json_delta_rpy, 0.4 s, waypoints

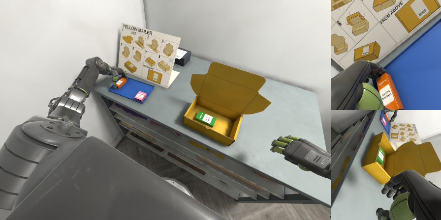R 418 -264 132, 45 -2 -89, 25 96 11, 30, tips 14 24 124, 21 69 125, 4 69 125, -13 70 122, -27 72 109. L 503 611 26, 0 5 -100, -100 -2 0, 86, tips 15 2 124, 21 -97 125, 4 -100 125, -12 -102 122, -27 -96 106. Base. Head 29 54. Camera 85 37 607, 51 29 -81, 49 -87 0

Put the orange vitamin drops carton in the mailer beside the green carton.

{"right": {"position": {"x": -0.2, "y": -0.4, "z": -0.1}, "grip": 0.31, "thumb": {"thumb_x": -0.1, "thumb_y": 0.4, "thumb_z": 0.0}, "little": {"little_x": 0.1, "little_y": 0.0, "little_z": 0.0}}, "left": {"position": {"x": 0.1, "y": 0.0, "z": 0.0}, "grip": 0.69, "thumb": {"thumb_x": 0.0, "thumb_y": -6.0, "thumb_z": -0.1}, "index": {"index_x": 0.0, "index_y": 3.1, "index_z": -0.3}, "middle": {"middle_x": 0.0, "middle_y": 4.0, "middle_z": 0.0}, "ring": {"ring_x": 0.0, "ring_y": 9.4, "ring_z": 0.0}, "little": {"little_x": -0.6, "little_y": 6.2, "little_z": 2.0}}, "base": {"forward": -0.6, "left": 0.0, "turn_left": 0.0}, "head": {"pan": -0.1, "tilt": 0.0}}
